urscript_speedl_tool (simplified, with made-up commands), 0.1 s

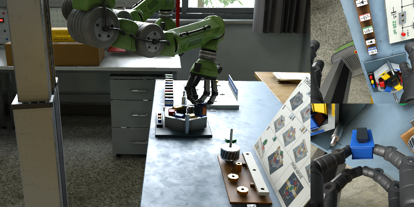R 149 424 1231, -18 96 -19, 70 -1 -72, 27, tips 18 -21 146, 18 22 146, -18 5 140, -18 -5 140. L 45 333 1664, 0 100 0, 95 0 -31, 126, tips 18 74 147, 18 -74 147, -18 -74 147, -18 74 147. Base. Camera 574, 0 33 94, 100 0 0

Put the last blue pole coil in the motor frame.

right: speedl(in_tool([0.124, -0.059, -0.072, -0.20, -0.01, -0.76]), a=5)
right: rq_move(230)
right: set_thumb([0.000, 0.000, 0.000])
right: set_index([0.000, 0.000, 0.000])
right: set_middle([0.000, 0.000, 0.000])
right: set_ring([0.000, 0.000, 0.000])
left: speedl(in_tool([0.000, 0.000, 0.000, 0.00, 0.00, 0.00]), a=5)
left: rq_move(0)
left: set_thumb([0.000, 0.000, 0.000])
left: set_index([0.000, 0.000, 0.000])
left: set_middle([0.000, 0.000, 0.000])
left: set_ring([0.000, 0.000, 0.000])
set_base([0.000, 0.000, 0.00])
